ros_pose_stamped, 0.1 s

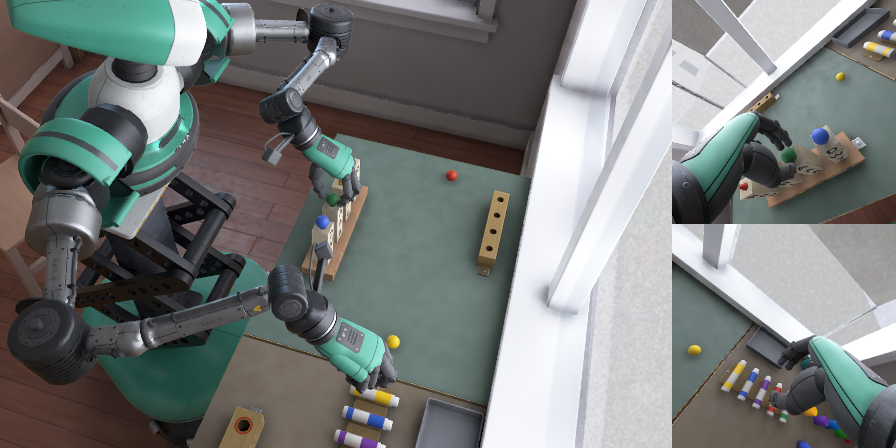R 601 -327 192, 0 0 -100, 100 1 0, 41, tips 16 19 124, 24 75 125, 6 75 125, -10 41 66, -21 39 59. L 437 41 149, 0 1 -100, -100 0 0, 26, tips 14 -25 124, 24 -65 125, 6 -67 126, -10 -42 59, -22 -40 54. Base. Camera 708 -805 1157, -19 60 -78, 95 31 1
right_pose: {position: {x: 0.6006, y: -0.3269, z: 0.1921}, orientation: {x: 0.704, y: 0.710, z: 0.000, w: 0.001}}
right_gripper: {position: 0.0413}
right_thumb: {thumb_x: 0.0155, thumb_y: 0.0186, thumb_z: 0.1244}
right_index: {index_x: 0.0240, index_y: 0.0746, index_z: 0.1253}
right_middle: {middle_x: 0.0059, middle_y: 0.0753, middle_z: 0.1254}
right_ring: {ring_x: -0.0100, ring_y: 0.0406, ring_z: 0.0659}
right_little: {little_x: -0.0211, little_y: 0.0391, little_z: 0.0592}
left_pose: {position: {x: 0.4369, y: 0.0410, z: 0.1490}, orientation: {x: -0.707, y: 0.707, z: 0.002, w: 0.003}}
left_gripper: {position: 0.0256}
left_thumb: {thumb_x: 0.0137, thumb_y: -0.0250, thumb_z: 0.1245}
left_index: {index_x: 0.0236, index_y: -0.0647, index_z: 0.1250}
left_middle: {middle_x: 0.0060, middle_y: -0.0666, middle_z: 0.1255}
left_ring: {ring_x: -0.0096, ring_y: -0.0419, ring_z: 0.0593}
left_little: {little_x: -0.0218, little_y: -0.0403, little_z: 0.0538}
base: {forward: 0.0000, left: 0.0000, turn_left: 0.000}

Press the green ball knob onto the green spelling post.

right_gripper: {position: 0.0416}
right_thumb: {thumb_x: 0.0156, thumb_y: 0.0188, thumb_z: 0.1244}
right_index: {index_x: 0.0240, index_y: 0.0747, index_z: 0.1252}
right_ring: {ring_x: -0.0100, ring_y: 0.0406, ring_z: 0.0660}
right_little: {little_x: -0.0209, little_y: 0.0392, little_z: 0.0591}
left_pose: {position: {x: 0.4370, y: 0.0413, z: 0.1606}, orientation: {x: -0.707, y: 0.707, z: 0.002, w: 0.003}}
left_gripper: {position: 0.0174}
left_thumb: {thumb_x: 0.0147, thumb_y: -0.0311, thumb_z: 0.1245}
left_index: {index_x: 0.0236, index_y: -0.0619, index_z: 0.1251}
left_middle: {middle_x: 0.0060, middle_y: -0.0621, middle_z: 0.1255}
left_ring: {ring_x: -0.0097, ring_y: -0.0399, ring_z: 0.0662}
left_little: {little_x: -0.0207, little_y: -0.0393, little_z: 0.0597}
